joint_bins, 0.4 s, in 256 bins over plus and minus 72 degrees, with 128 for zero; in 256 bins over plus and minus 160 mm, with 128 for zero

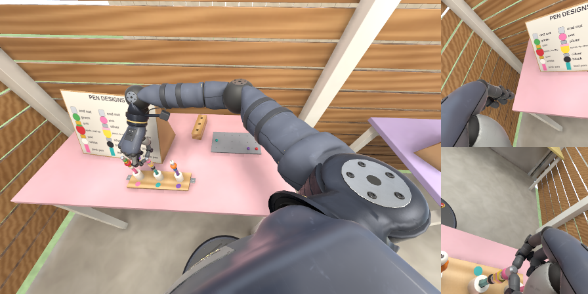R joints 83 16 -90 69 120 -76 -76, 517 18 159, 0 -1 -100, -57 82 -1, 1, tips 17 36 106, 19 58 108, 7 45 63, -10 42 56, -22 41 51. L joints 103 75 -59 115 88 -99 38, 445 354 442, 0 0 -100, -100 0 0, 96, tips 15 12 123, 21 -106 124, 4 -106 125, -13 -107 122, -28 -104 102. Torso joints 714. Base. Head -34 52. Camera 113 -42 619, 51 -35 -79, -56 -83 0

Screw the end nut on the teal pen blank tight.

141 145 109 162 105 177 210 0 129 132 124 129 124 124 128 128 128 128 129 128 128 128 128 128 128 128 127 128 128 128 255 128 128 128 128 128 128 128 128 128 128 128 128 128 128 128 126 128 128 128 128 128
